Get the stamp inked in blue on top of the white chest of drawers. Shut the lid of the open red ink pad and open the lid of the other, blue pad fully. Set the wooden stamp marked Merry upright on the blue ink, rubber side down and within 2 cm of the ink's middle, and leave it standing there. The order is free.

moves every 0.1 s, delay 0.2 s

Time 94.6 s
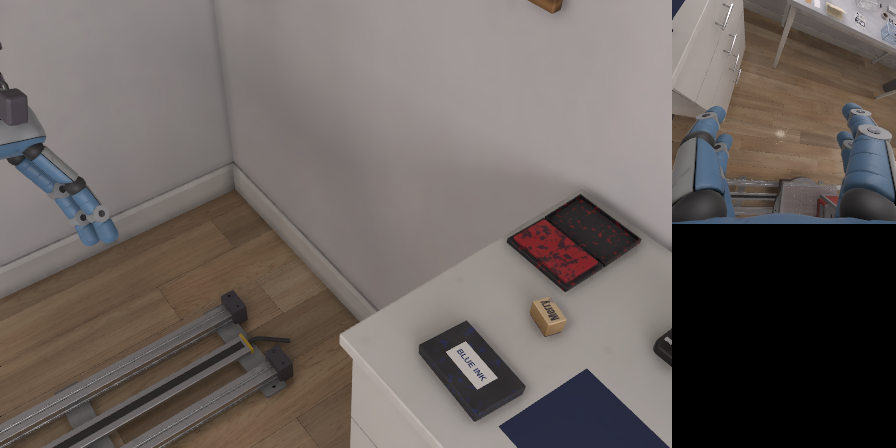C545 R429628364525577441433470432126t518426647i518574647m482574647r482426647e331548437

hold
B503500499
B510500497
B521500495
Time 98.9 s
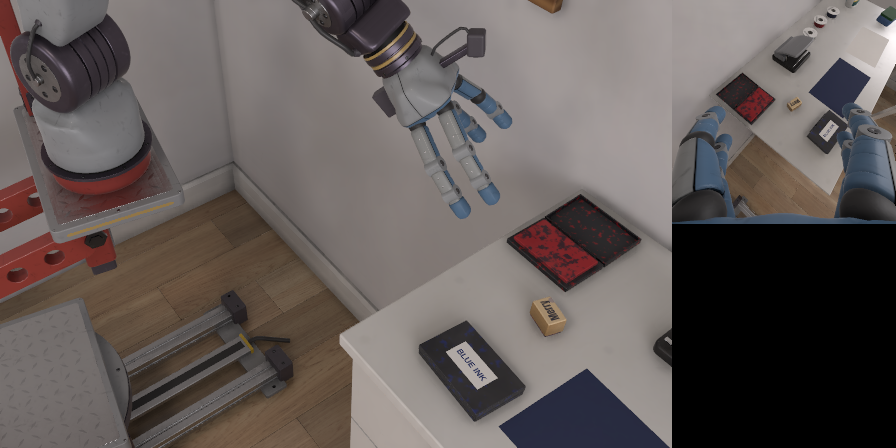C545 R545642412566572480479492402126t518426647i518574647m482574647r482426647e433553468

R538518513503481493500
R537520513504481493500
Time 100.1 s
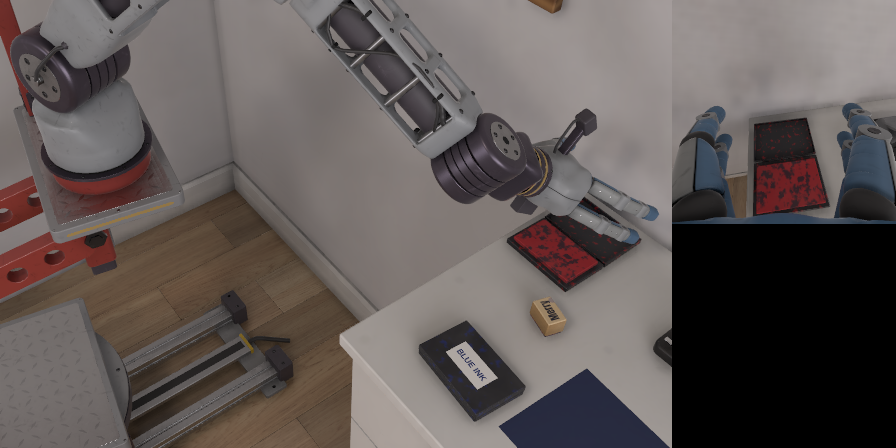C545 R587669428573553544552500414126t518426647i518574647m482574647r482426647e474587442

hold
R501501500
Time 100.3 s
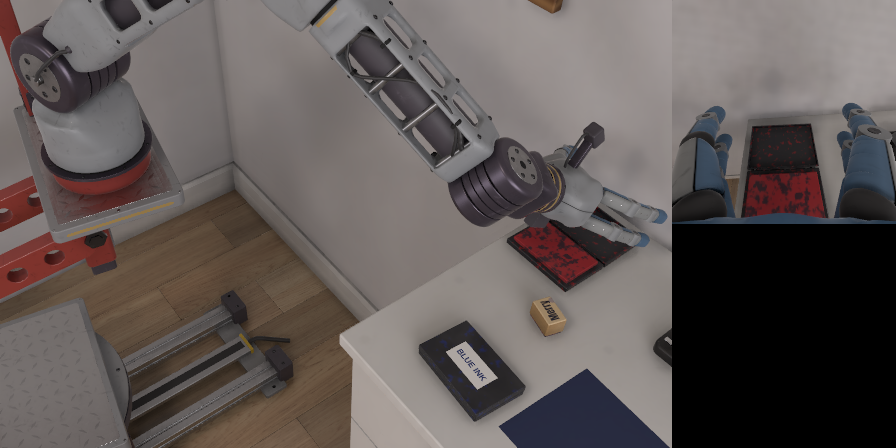C545 R589672429571551549557500418126t518426647i518574647m482574647r482426647e477590441

hold
hold
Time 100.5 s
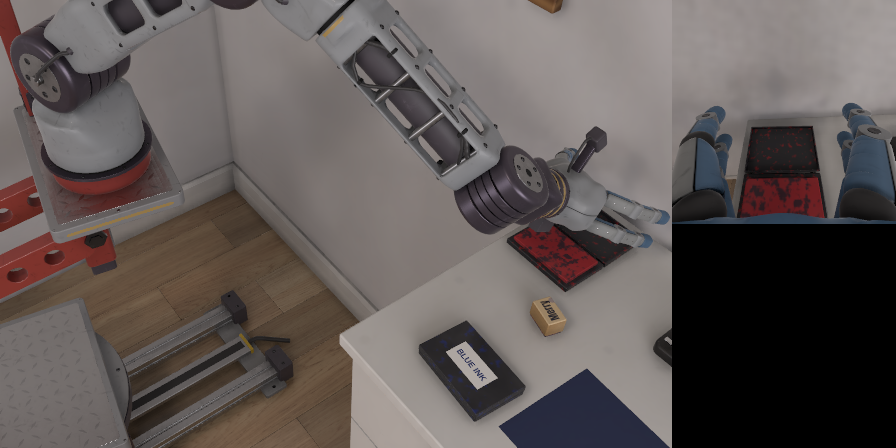C545 R589672430571550549557500418126t518426647i518574647m482574647r482426647e477590441

hold
R501505502
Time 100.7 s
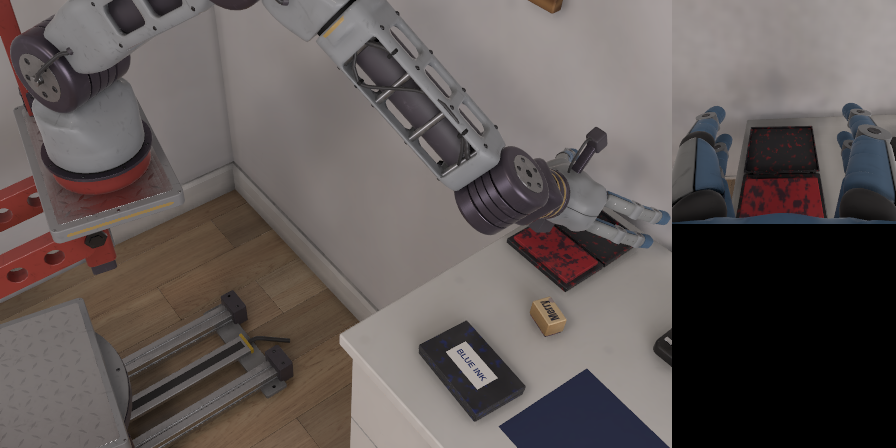C545 R589672429571550549557500418126t518426647i518574647m482574647r482426647e477591441

R503511505
R505521507
R506525507
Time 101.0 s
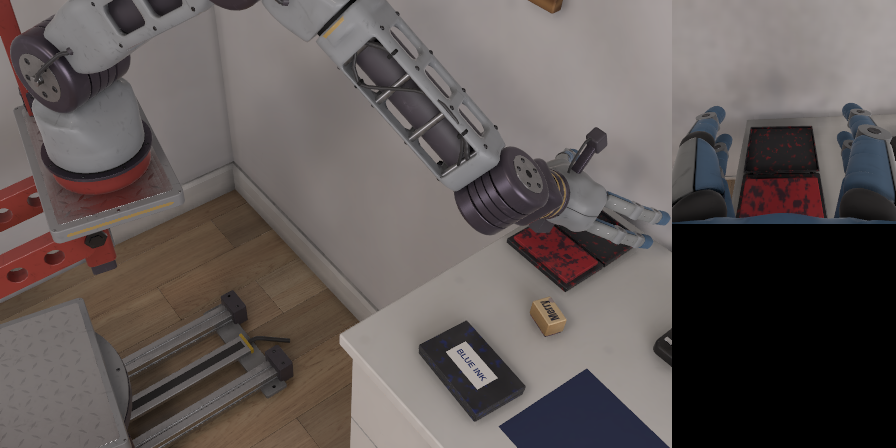C545 R590674430571550549557500418126t518426647i518574647m482574647r482426647e478592441

R504524506
R502517503
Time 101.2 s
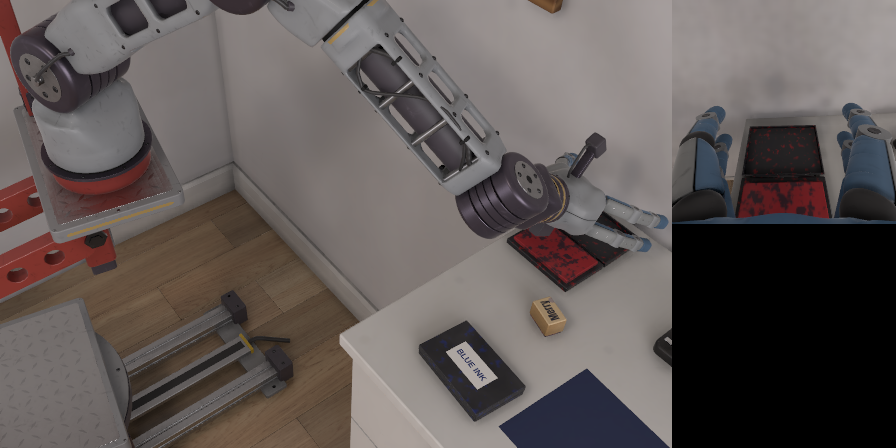C545 R591678431571550549557500418126t518426647i518574647m482574647r482426647e480594441

R500509501
R500504500
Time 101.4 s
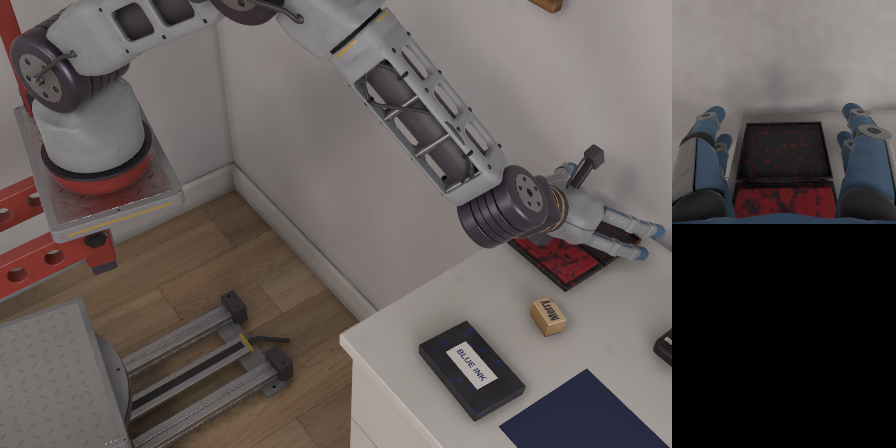C545 R592683433571550549557500418126t518426647i518574647m482574647r482426647e481596441

hold
hold
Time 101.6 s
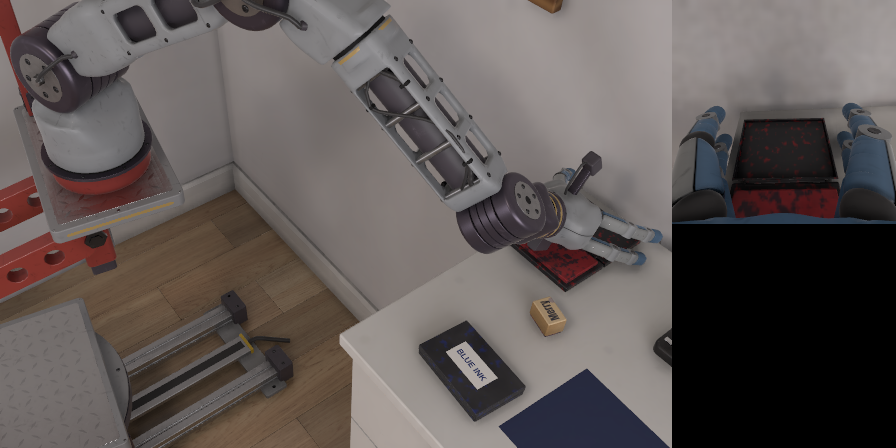C545 R592684433571550549557500418126t518426647i518574647m482574647r482426647e481597441

Rt500503500i500497500m500497500r500503500
Rt500507500i500493500m500493500r500507500
Rt500510500i500491500m500491500r500509500
Rt500508500i500493500m500493500r500507500
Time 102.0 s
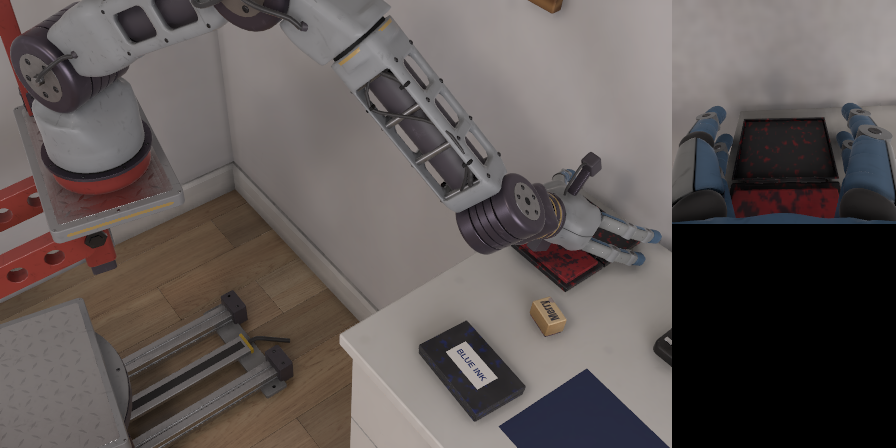C545 R592684433571550549557500418124t518430647i518570647m482570647r482430647e481597441

Rt500507502i500487503m500487503r500513503
Rt500496500i500500499m500500499r500500499
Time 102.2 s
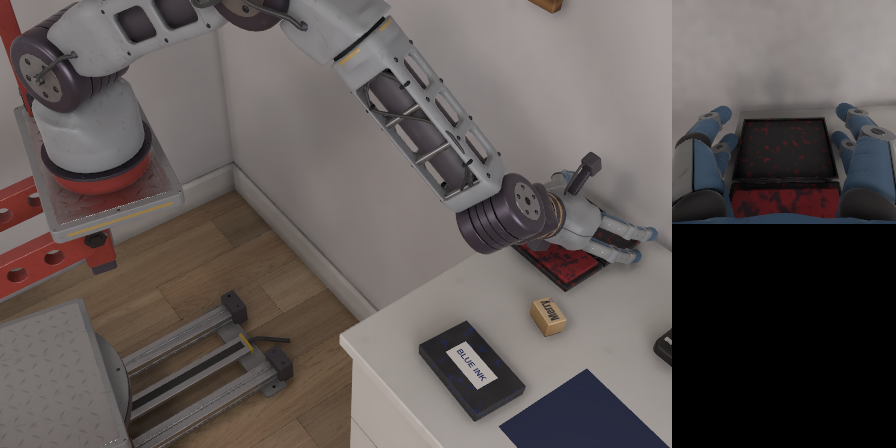C545 R592684433571550549557500418112t518436647i518564647m482564647r482436647e481597441

Rt500498499i500499499r500497499
Rt500501499m500503499
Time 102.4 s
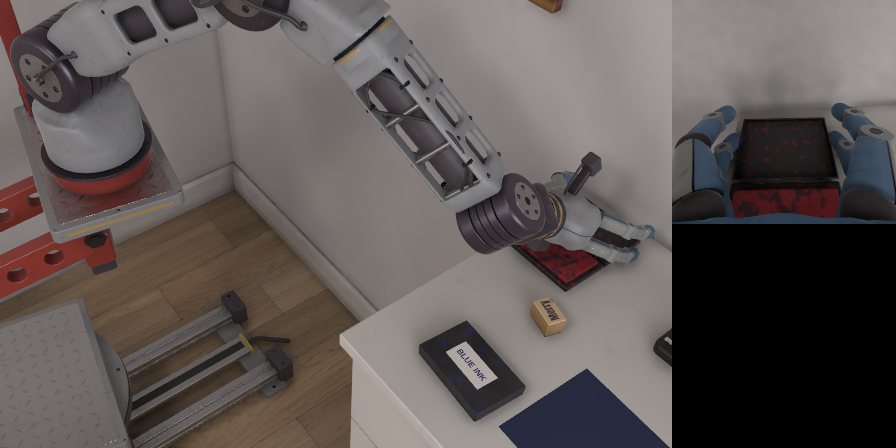C545 R592684433571550549557500418106t518437648i518559648m482562648r482438648e481597441

Rt500504500i500495500m500494501r500506501
Rt500519502i500473501m500470502r500530502
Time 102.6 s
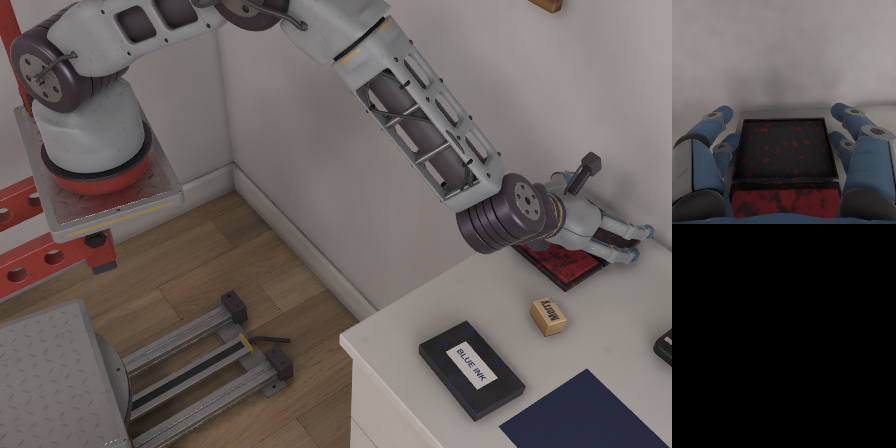C545 R592684433571550549557500418108t518436647i518561647m482564647r482436647e481597441

Rt500501500i500501500m500499500r500500499
Rt500505500i500493500m500488501r500512501
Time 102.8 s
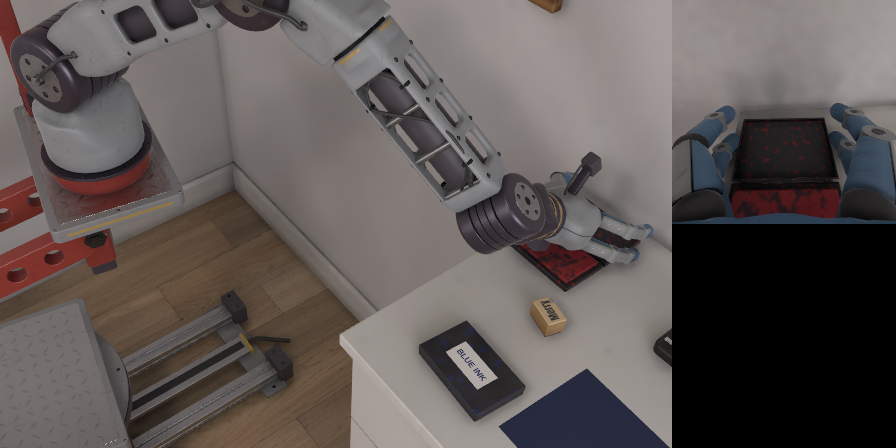C545 R592684433571550549557500418094t518443648i518553648m482561647r482439647e481597441

R500499500500500501500t500492498i500514498m500500499r500500499
R501496500498500503500
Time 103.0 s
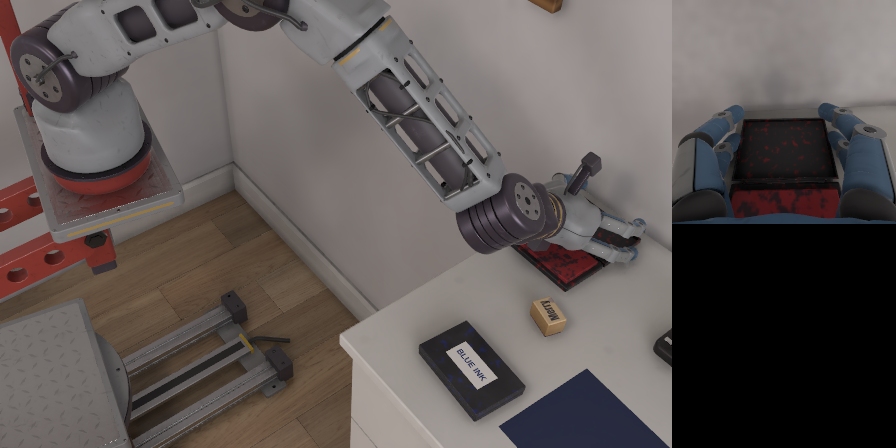C545 R592684433571550549557500418091t518444648i518551648m482561647r482438647e481597441

R501492501496499506500r500501500
R500487501494499510500
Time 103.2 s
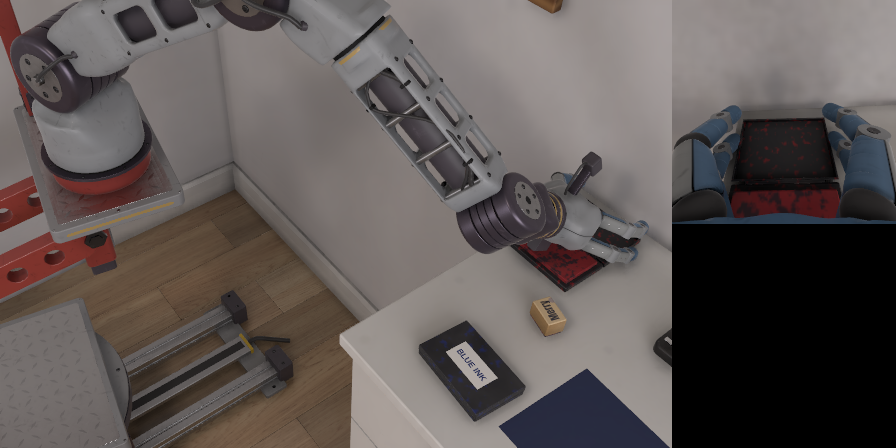C545 R592684432570552549557500418100t518441647i518557647m482562646r482438646e481596441

R498485499491500513500
R497482497489501515500i500501500r500502500
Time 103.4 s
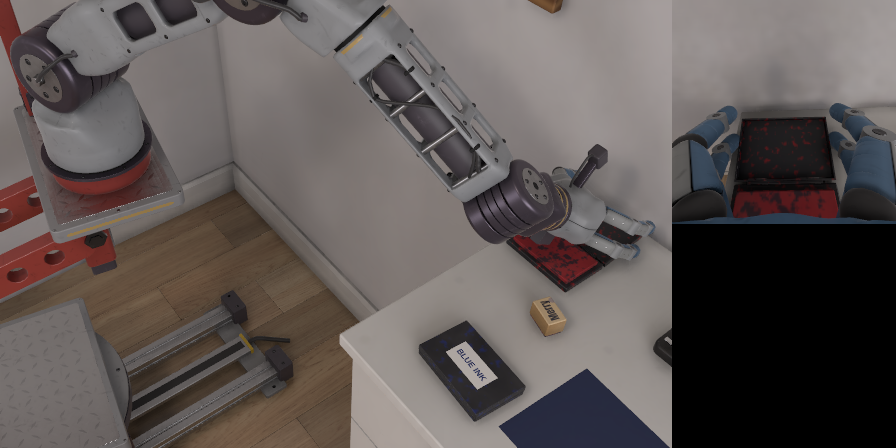C545 R592682433566558547558501418104t518440646i518560646m482562646r482438646e481594443

R495484496491500513500r500503500
R493486495494500508500
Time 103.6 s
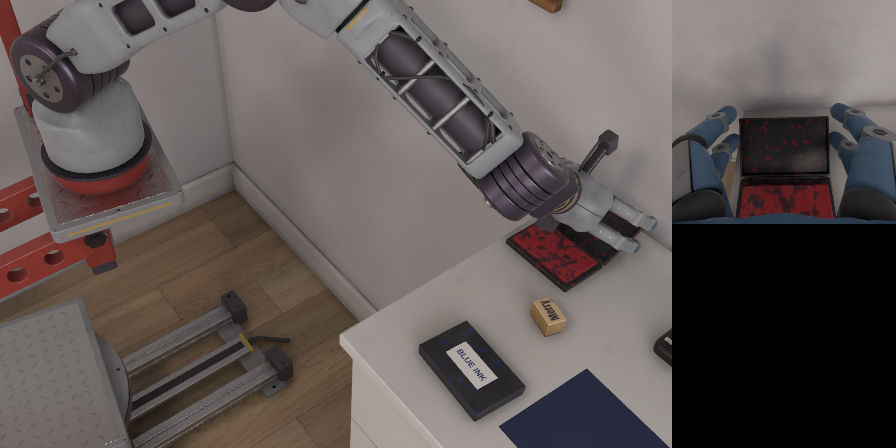C545 R591679432560568542557500418105t518440646i518560646m482562646r482438646e480591445

R490491493499500501500m500498501r500503501
R490494493505500493500m500497501
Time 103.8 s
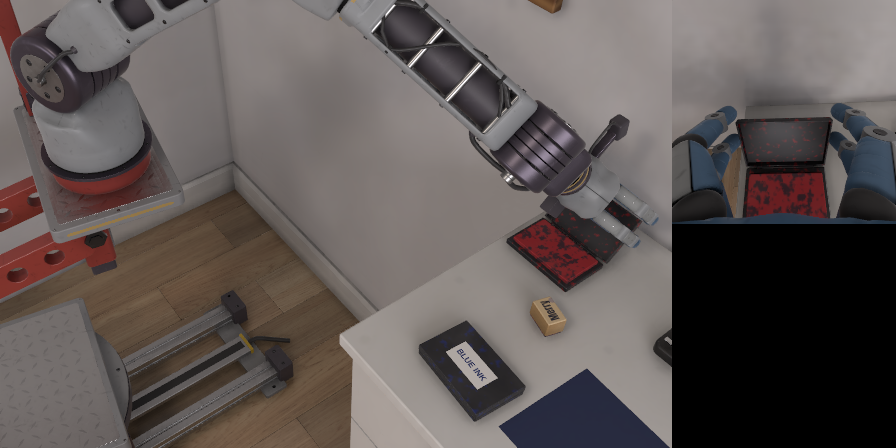C545 R589676431555574539557500418105t518439646i518561646m482562646r482439646e479589447

R490497493510500487500
R490498493511500484500m500496501
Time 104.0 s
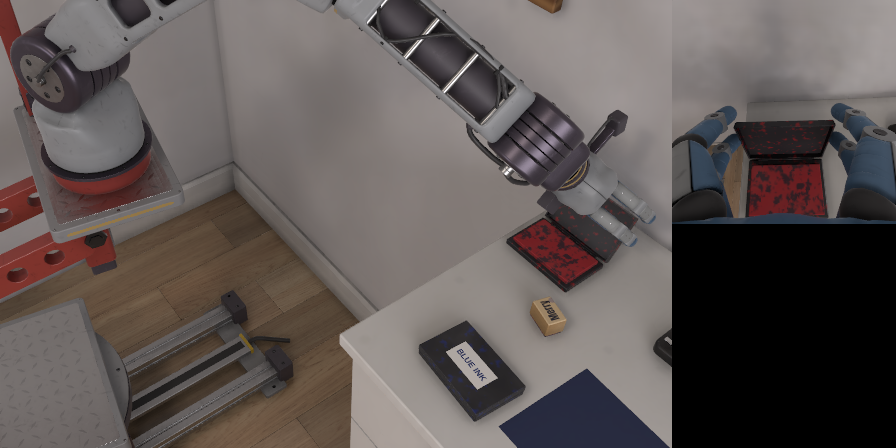C545 R587674430558570541557500418105t518439646i518561646m482562646r482439646e477588446

R490498493511500484500
R490499493512500484500
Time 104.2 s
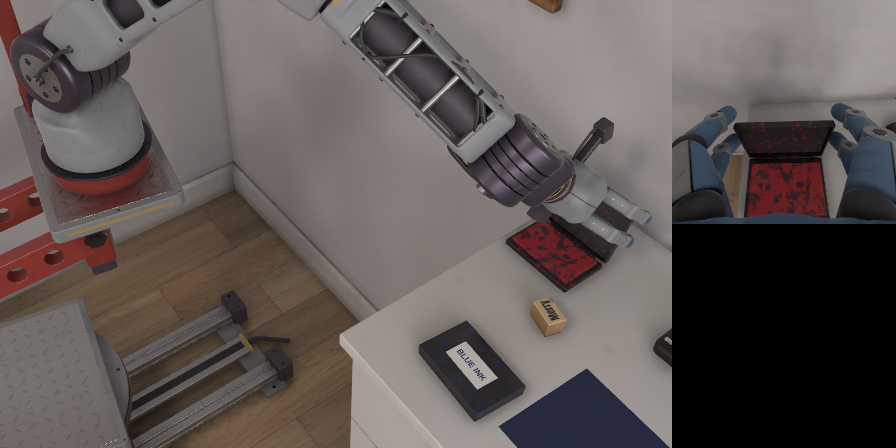C545 R586673428565560546557500418105t518439646i518561646m482562646r482439646e475588443

R490501493512500484500r500503501
R490502492511500484500m500496501
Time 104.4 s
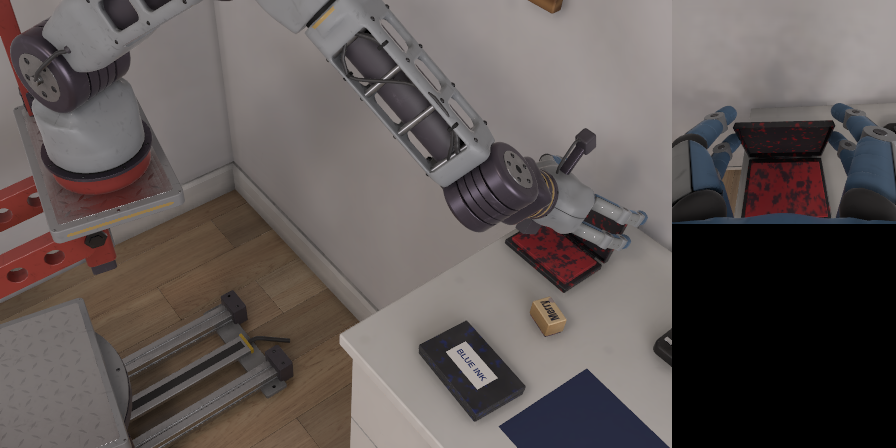C545 R584673427571549550557500418105t518439646i518561646m482562647r482438646e474589440

R489502491509500487500r500504501
R486504490505500493500
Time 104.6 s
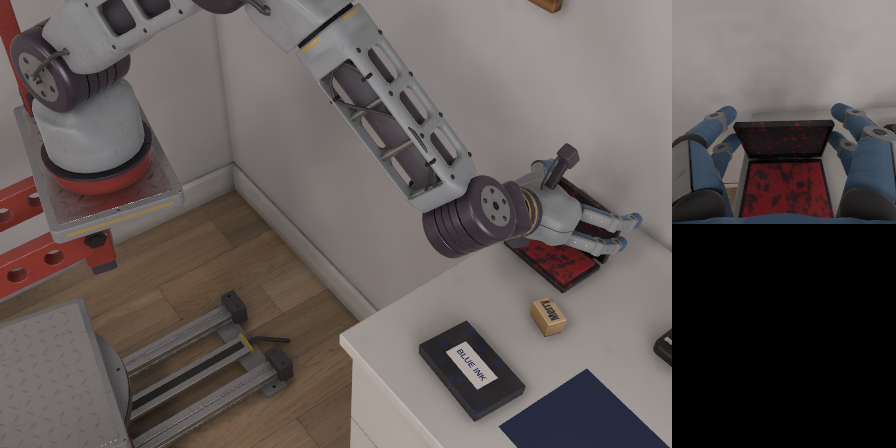C545 R582673426576536553557500418105t518439646i518561646m482561647r482438647e474591436

R485508489500500501500
R485515490494500508500
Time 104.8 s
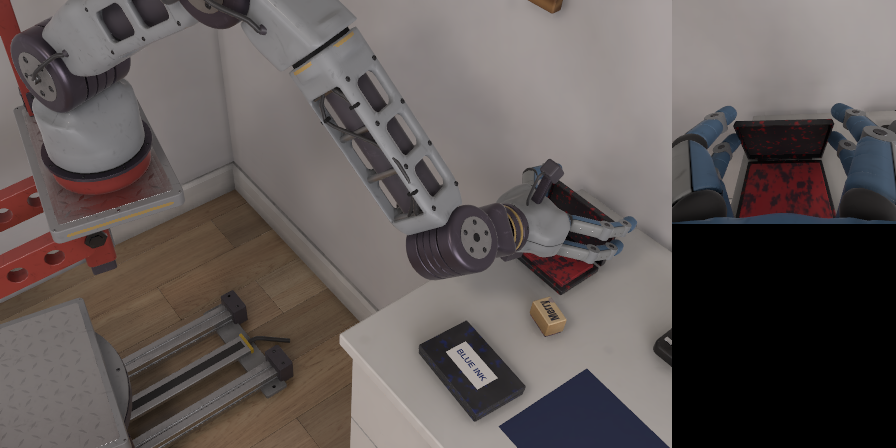C545 R579673424579529555557500418105t518439646i518561646m482561647r482438647e473593433

R489519492492500511500
R493518495492500511500m500496500r500505500
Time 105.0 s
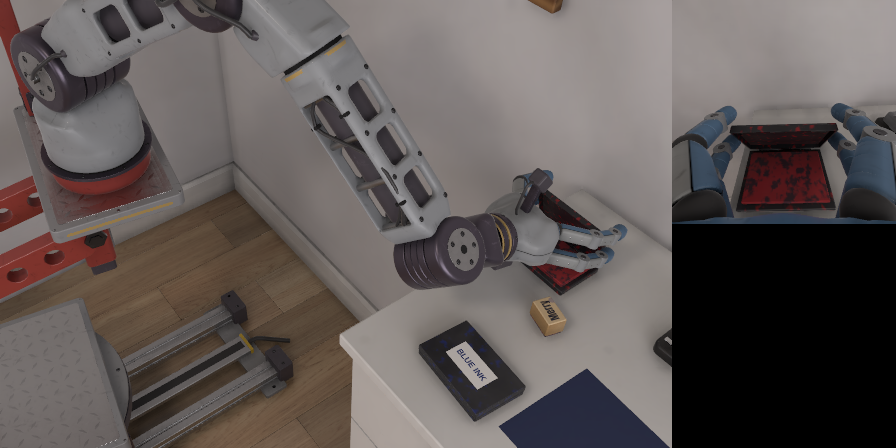C545 R576676422577535554557500418105t518439646i518561646m482561647r482438647e472592433

R497515497494500509500
R499510499496500506500m500495500
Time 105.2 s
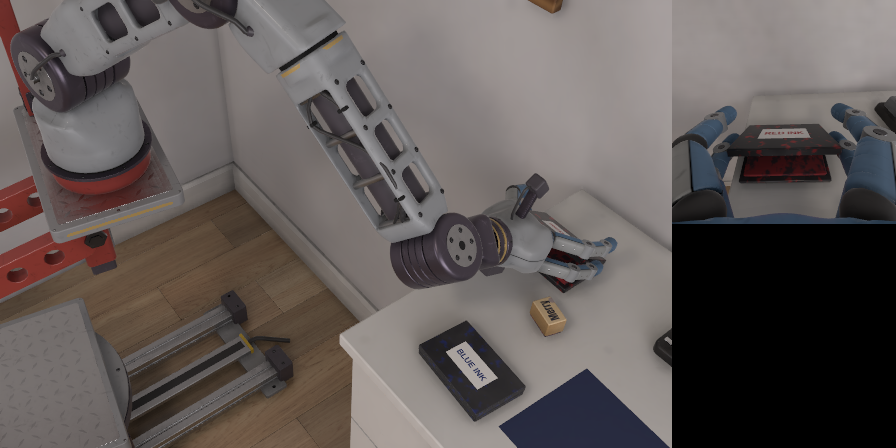C545 R574680420574543551557500418105t518439646i518561646m482561647r482439647e472591433

R499506500498500503500m500495501
R500504501499500502500r500505501
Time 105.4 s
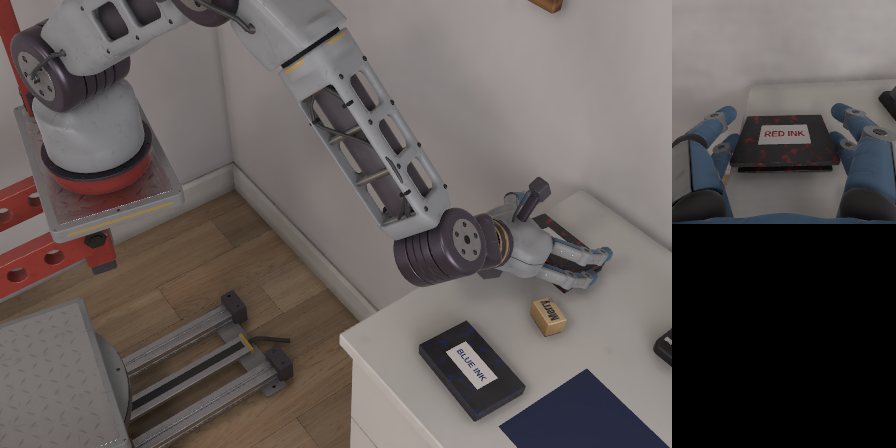C545 R574682420572548550557500418105t518439646i518561646m482562646r482439646e472591433

hold
hold
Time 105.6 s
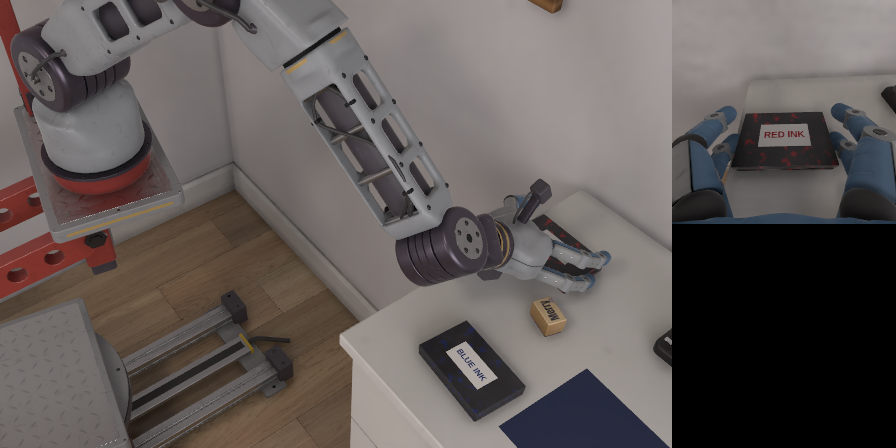C545 R574683420571549550557500418105t518439646i518561646m482562646r482439646e472591433

R500500500
Rm500494501
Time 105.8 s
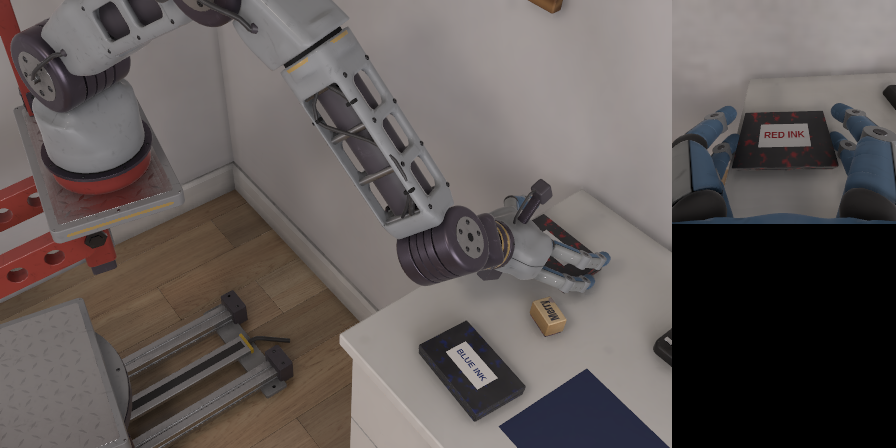C545 R574684420571550550557500418106t518439646i518561646m482561646r482439646e472591434

hold
Rt500497500i500503500m500498501r500502501
R500499500t500493500i500507500m500502502r500497502
R500496499t500490500i500510500m500507502r500492502
R499489499t500490500i500510500m500511500r500489500
R497479496
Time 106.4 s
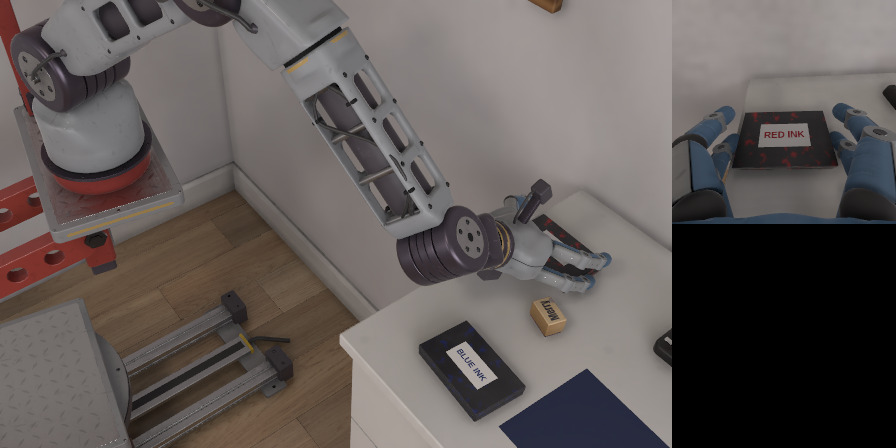C545 R574683420571550550557501418116t518434646i518566646m482563647r482436647e472591434

R494468492r500496499
R486466482499501500500
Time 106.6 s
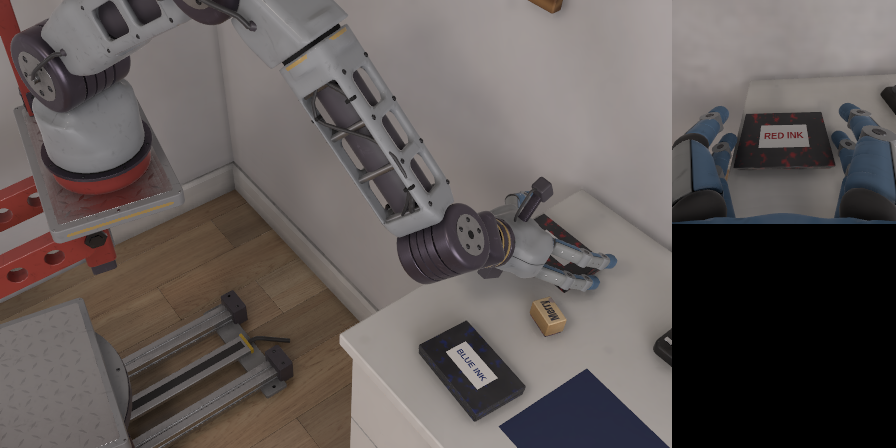C545 R574681420571550550557500418126t518427646i518573646m482571647r482429647e471589434

R477473470
R469484460500502501500
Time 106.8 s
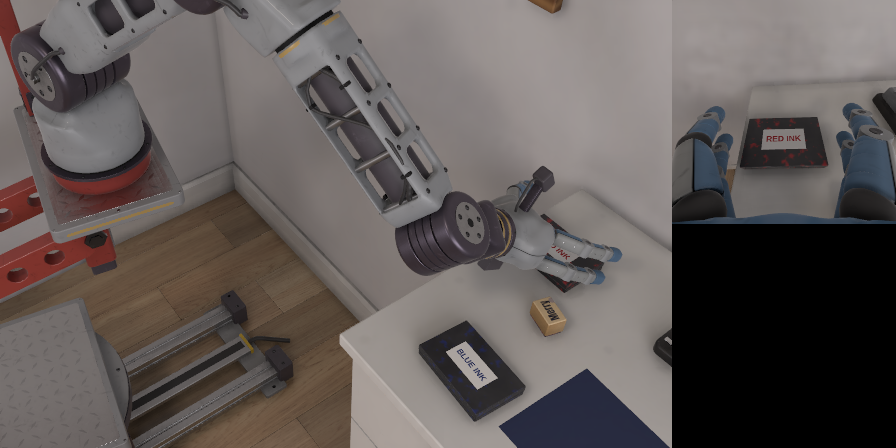C545 R572674418571550549557500418126t518426646i518574646m482573647r482427647e467585435

R466494455
R465498455500502500500
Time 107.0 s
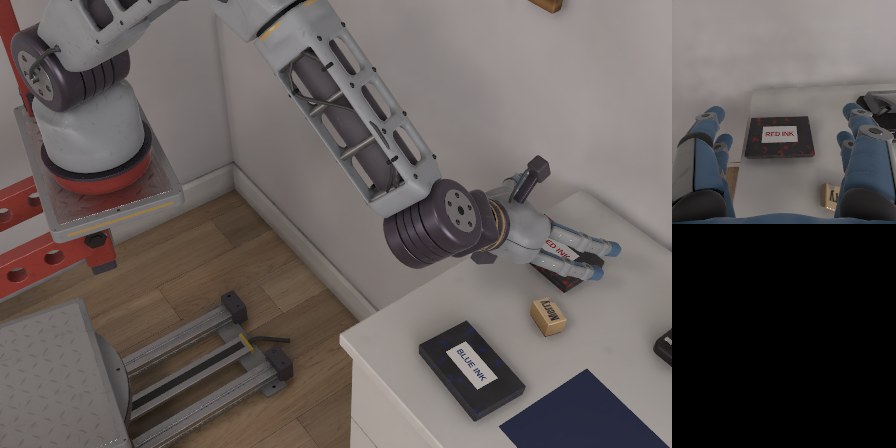C545 R567669411572550548556500417126t518426646i518574646m482574647r482427647e463583432

R465501455
R465501455500501500500
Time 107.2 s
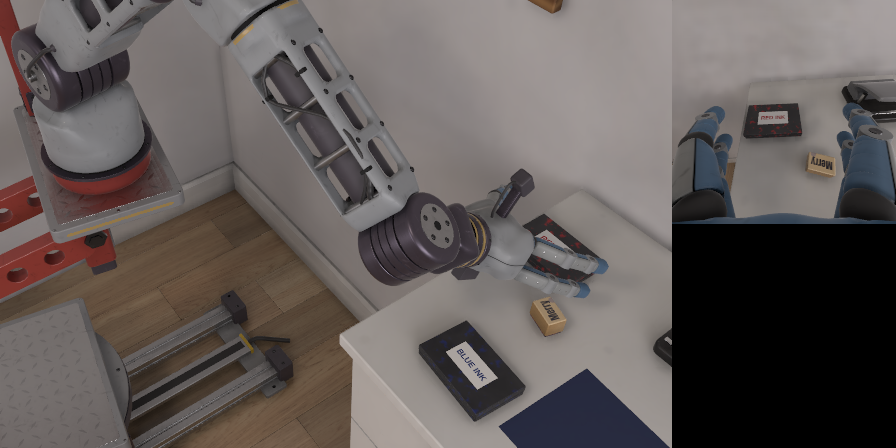C545 R559668401572551547555500416126t518426646i518574646m482574647r482427647e459584428

R465504454500502501500
R467508457
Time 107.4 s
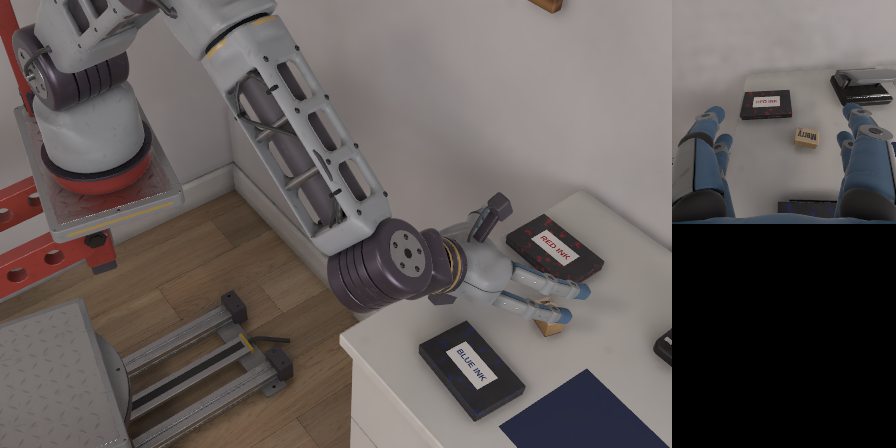C545 R552668392573550547554500416126t518426646i518574646m482574647r482427647e455585423

R470510461500502500500
R476511468
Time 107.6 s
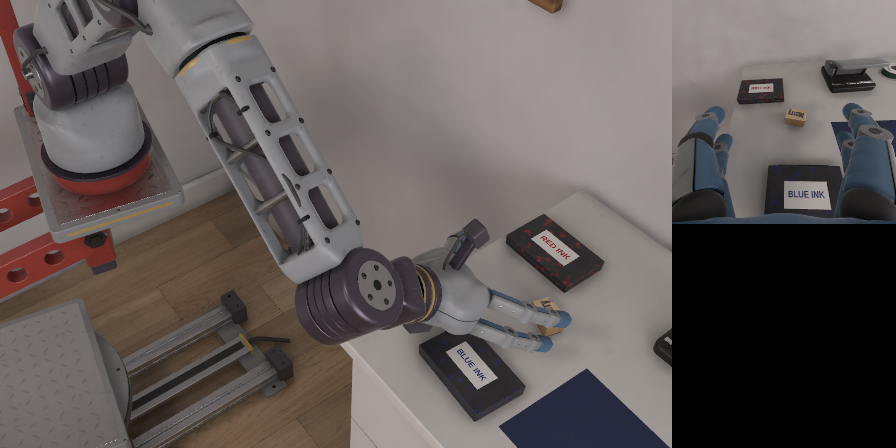C545 R545669383573551545553501415126t518426646i518574646m482574647r482427647e452587418

R483509478
R491506488
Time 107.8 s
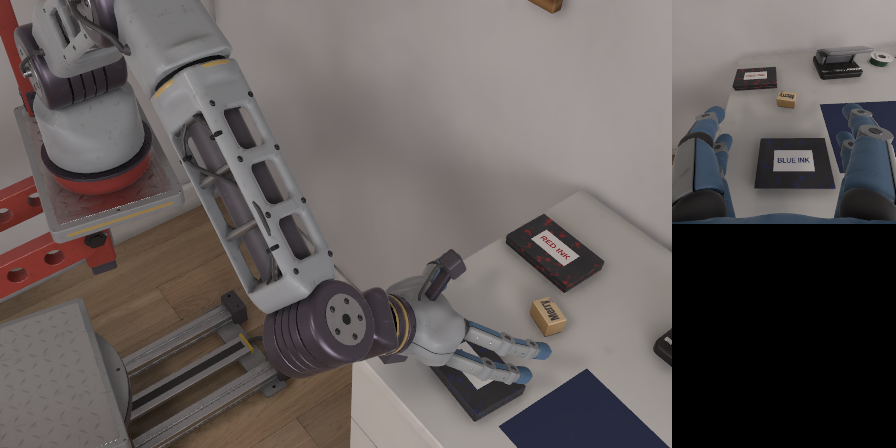C545 R539671375574551545552500414126t518426646i518574646m482574647r482427647e449590414

R496503495
hold
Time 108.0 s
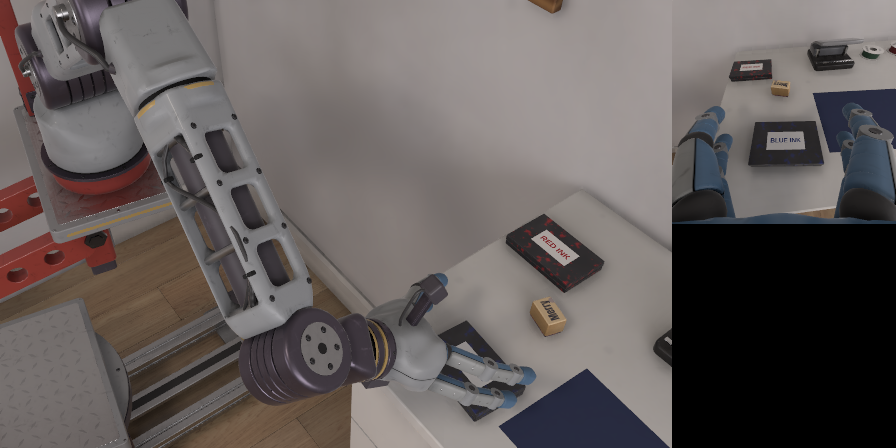C545 R536673371574551545552500414126t518426646i518574646m482574647r482427647e448591412

hold
hold
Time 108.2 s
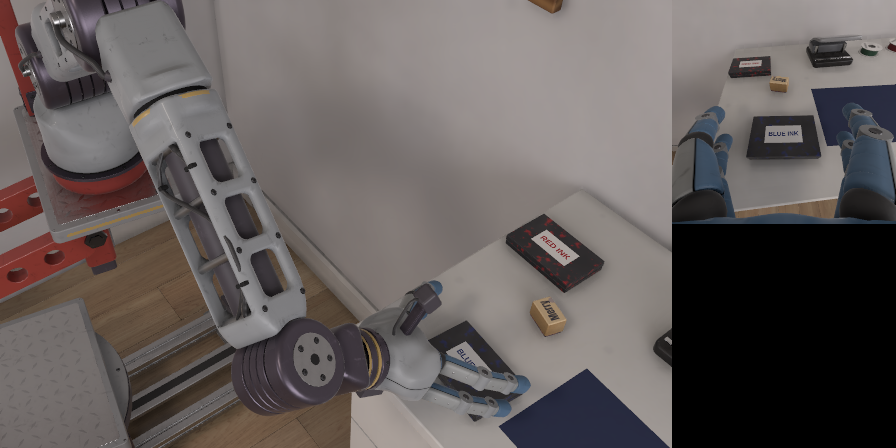C545 R535673371574551545552500414126t518426646i518574646m482574647r482427647e448592412

R499504501
R498509501499500501500
R498516500
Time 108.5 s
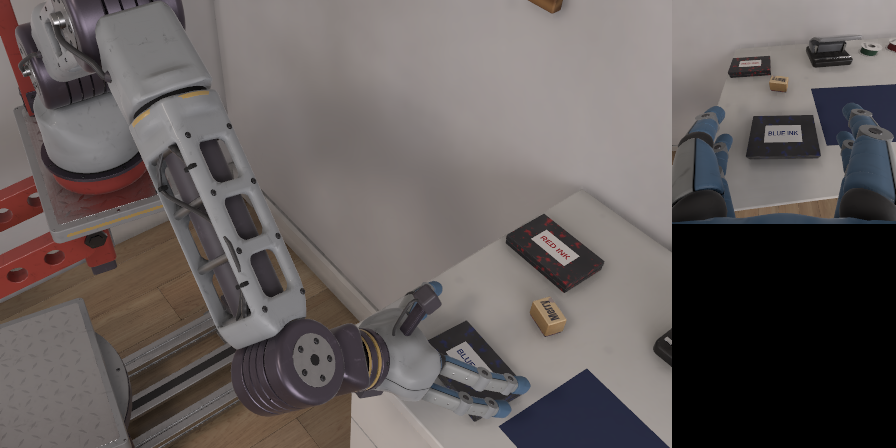C545 R535673371574551545552500414126t518426646i518574646m482574647r482427647e448592412

R498520500
R499519500
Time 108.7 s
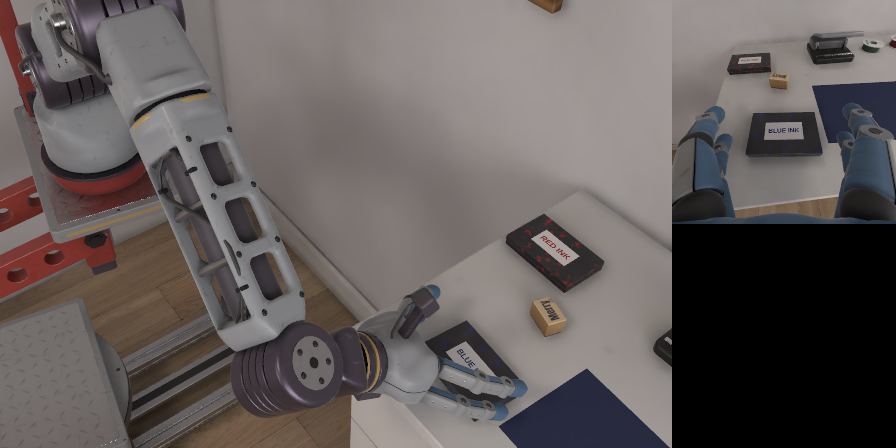C545 R535676371573552544552500414126t518426646i518574646m482574647r482427647e449592411

R499514500
R500507500
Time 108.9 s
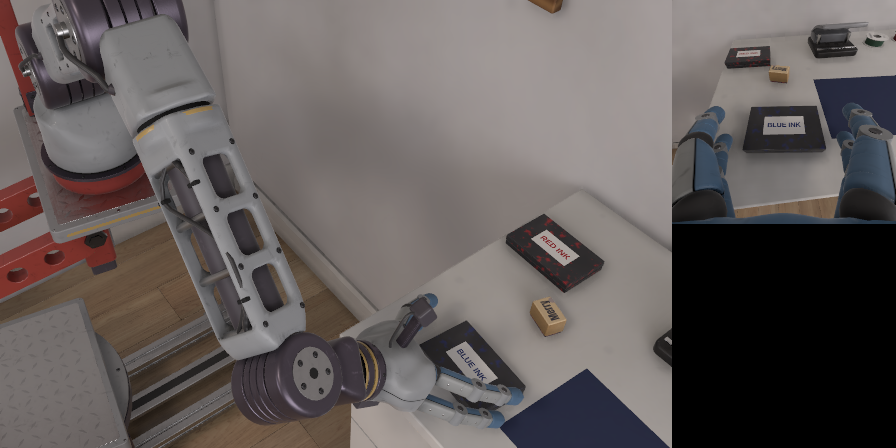C545 R534681371573552544552500414126t518426646i518574646m482574647r482427647e449594410

hold
hold
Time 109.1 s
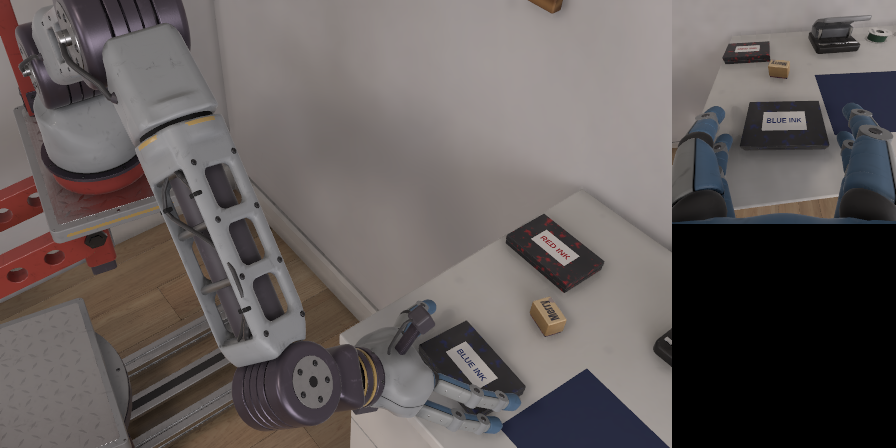C545 R534682371573552544552500414126t518426646i518574646m482574647r482427647e449595410

Rt500503500i500498500m500499500r500501500
Rt500506500i500494500m500495500r500505500
Rt500509500i500491500m500492500r500508500
Rt500510500i500490500m500490500r500510500
